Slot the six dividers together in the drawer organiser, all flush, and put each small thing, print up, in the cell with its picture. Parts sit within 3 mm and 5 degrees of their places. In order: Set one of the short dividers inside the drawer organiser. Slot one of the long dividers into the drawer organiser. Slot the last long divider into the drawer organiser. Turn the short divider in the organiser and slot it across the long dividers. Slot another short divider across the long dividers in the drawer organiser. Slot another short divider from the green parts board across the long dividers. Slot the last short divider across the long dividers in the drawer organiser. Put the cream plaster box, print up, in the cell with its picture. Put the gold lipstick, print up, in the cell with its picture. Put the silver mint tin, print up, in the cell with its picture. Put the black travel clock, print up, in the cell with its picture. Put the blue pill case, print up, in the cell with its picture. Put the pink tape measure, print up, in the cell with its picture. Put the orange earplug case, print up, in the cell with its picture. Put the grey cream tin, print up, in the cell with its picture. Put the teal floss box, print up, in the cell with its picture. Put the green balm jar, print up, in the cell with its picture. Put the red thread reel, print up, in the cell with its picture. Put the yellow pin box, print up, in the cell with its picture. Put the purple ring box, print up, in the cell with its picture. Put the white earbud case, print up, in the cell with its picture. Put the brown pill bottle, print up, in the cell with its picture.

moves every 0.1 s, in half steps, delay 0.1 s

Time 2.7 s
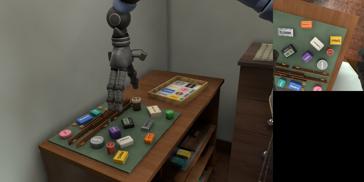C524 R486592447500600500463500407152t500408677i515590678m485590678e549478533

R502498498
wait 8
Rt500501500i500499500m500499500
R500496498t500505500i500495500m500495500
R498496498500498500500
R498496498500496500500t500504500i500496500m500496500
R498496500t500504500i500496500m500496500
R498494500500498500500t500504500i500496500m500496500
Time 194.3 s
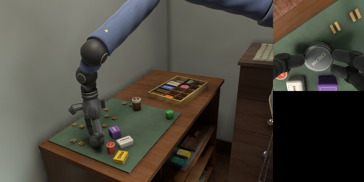C524 R453638453500600500463500593047t500464661i515534660m485533660e532502512

R519428520500522500500
R525446533500532500500
R533472544500544500500
R542490557502556498500
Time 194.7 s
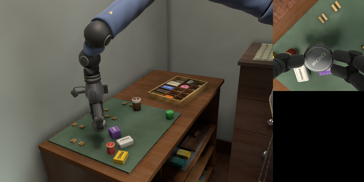C524 R457625459499600500481500598047t500464660i515534661m485533660e537493520

R550496568502568498500
R557498575502576500500
R564498584502584500500
R567498587502590498500e539522604
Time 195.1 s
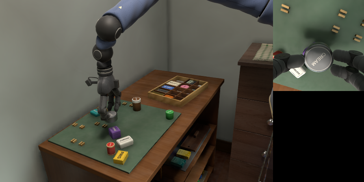C524 R468625474499600500532500595047t500464660i515534661m485533660e543495539

R568498591502592498500e545522603
R568498591502592498500e548524598
R568498591502594498500e552526598
R567498589501592496500e556528595
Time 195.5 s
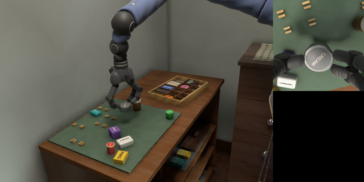C524 R482625494500600500585500553047t500464660i515534661m485533660e553499562

R568498593501592496500e562526592
R566498592502592498500e567526589
R566496592502594498500e575496576
R568496593500594498500e581490571
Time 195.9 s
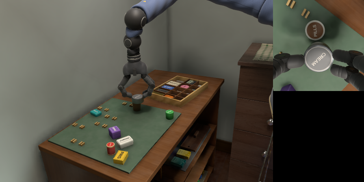C524 R497625513501600500599499488047t500464660i515534661m485533660e567504582

R568494591500594498500e586504577
R568498591499592496500e586524577
R568500593499594496500e594530578
R566498592500592498500e597528571
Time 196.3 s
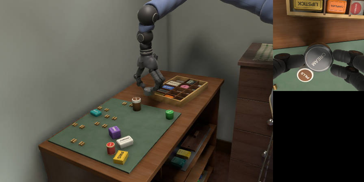C524 R511625533502600497569496427047t500464660i515534661m485533660e587504599

R566496592500592498500
R568496591500592498500
R570498593500594498500e609534557
R568496591500592498500e610528549
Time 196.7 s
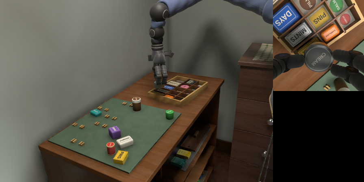C524 R525625554500600495507495400047t500464660i515534661m485533660e609510614

R567496589500592500500e611530543
R570498591502594500500e615536540
R570498591502594500500e614536534
R565496590500590500500e607534525
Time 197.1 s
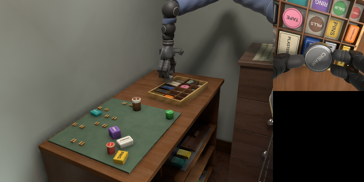C524 R540625573496600495442494419047t500464660i515534661m485533660e634516623

R562496584500586500500e598532518
R557498575502578500500e587518512
R552498565502568500500e574506506
R542496555502558500500e559510504
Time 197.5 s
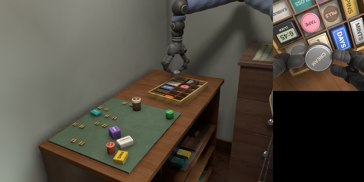C524 R552625591494600497406493466047t500464660i515534661m485533660e656522627

R534498544502546500500e547516503
R525510533502534500500e535516503
R517528522502522500500i500495497
R512536510500514500500
